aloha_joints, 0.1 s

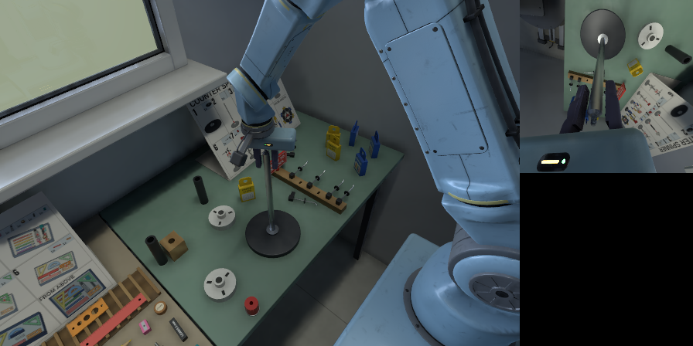R joints -11 28 -14 116 0 44 36, 506 -1 280, 0 1 -100, 85 52 0, 26. Torso joints 574. Base. Camera 126 354 738, 54 -49 -69, -73 -68 -8
[-0.185, 0.488, -0.245, 2.018, -0.003, 0.767, 0.634, 0.36, 0.574, 0.000, 0.000, 0.000]

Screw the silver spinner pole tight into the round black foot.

[-0.093, 0.474, -0.115, 2.030, -0.102, 0.752, 0.271, 0.36, 0.574, 0.000, 0.000, 0.000]
